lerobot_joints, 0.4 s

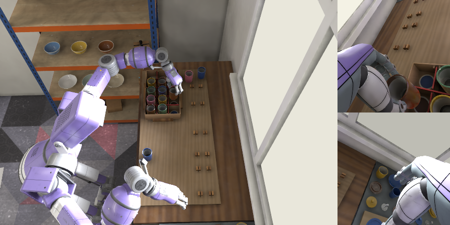R joints 131 42 -62 97 -108 102 -131, 555 -174 357, 0 0 -100, 100 0 0, 96, tips 15 -12 123, 21 106 124, 4 106 125, -13 107 122. L joints 109 86 -73 74 116 -72 -52, 473 515 159, 0 0 -100, -80 61 0, 44, tips 15 -17 124, 24 -76 125, 7 -75 125, -10 -43 56. Torso joints 381. Base. Camera 632 -547 1506, -10 55 -83, 99 15 -2
{"right_j1.pos": 131.4, "right_j2.pos": 42.3, "right_j3.pos": -61.8, "right_j4.pos": 97.4, "right_j5.pos": -107.5, "right_j6.pos": 102.1, "right_j7.pos": -131.3, "right_grip.pos": 100, "right_thumb_x.pos": 14.9, "right_thumb_y.pos": -12.0, "right_thumb_z.pos": 123.1, "right_index_x.pos": 21.1, "right_index_y.pos": 105.6, "right_index_z.pos": 124.2, "right_middle_x.pos": 3.9, "right_middle_y.pos": 106.3, "right_middle_z.pos": 125.3, "right_ring_x.pos": -12.6, "right_ring_y.pos": 106.7, "right_ring_z.pos": 121.6, "left_j1.pos": 109.4, "left_j2.pos": 86.1, "left_j3.pos": -72.7, "left_j4.pos": 74.3, "left_j5.pos": 116.2, "left_j6.pos": -72.2, "left_j7.pos": -52.4, "left_grip.pos": 45, "left_thumb_x.pos": 14.9, "left_thumb_y.pos": -17.0, "left_thumb_z.pos": 124.3, "left_index_x.pos": 24.1, "left_index_y.pos": -76.0, "left_index_z.pos": 125.2, "left_middle_x.pos": 6.7, "left_middle_y.pos": -75.3, "left_middle_z.pos": 125.4, "left_ring_x.pos": -9.8, "left_ring_y.pos": -42.7, "left_ring_z.pos": 55.6, "t1.pos": 381.1, "forward.pos": 0.0, "left.pos": 0.0, "turn_left.pos": 0.0}

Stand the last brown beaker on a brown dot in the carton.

{"right_j1.pos": 131.4, "right_j2.pos": 42.3, "right_j3.pos": -61.8, "right_j4.pos": 97.5, "right_j5.pos": -107.5, "right_j6.pos": 102.1, "right_j7.pos": -131.3, "right_grip.pos": 100, "right_thumb_x.pos": 14.9, "right_thumb_y.pos": -12.0, "right_thumb_z.pos": 123.1, "right_index_x.pos": 21.1, "right_index_y.pos": 105.6, "right_index_z.pos": 124.2, "right_middle_x.pos": 3.9, "right_middle_y.pos": 106.3, "right_middle_z.pos": 125.3, "right_ring_x.pos": -12.6, "right_ring_y.pos": 106.7, "right_ring_z.pos": 121.6, "left_j1.pos": 105.2, "left_j2.pos": 86.1, "left_j3.pos": -74.4, "left_j4.pos": 74.1, "left_j5.pos": 118.4, "left_j6.pos": -67.1, "left_j7.pos": -55.3, "left_grip.pos": 30, "left_thumb_x.pos": 16.2, "left_thumb_y.pos": -39.4, "left_thumb_z.pos": 119.4, "left_index_x.pos": 22.9, "left_index_y.pos": -65.8, "left_index_z.pos": 123.6, "left_middle_x.pos": 6.4, "left_middle_y.pos": -64.9, "left_middle_z.pos": 122.7, "left_ring_x.pos": -9.8, "left_ring_y.pos": -42.5, "left_ring_z.pos": 56.0, "t1.pos": 381.1, "forward.pos": 0.0, "left.pos": -0.1, "turn_left.pos": 0.0}
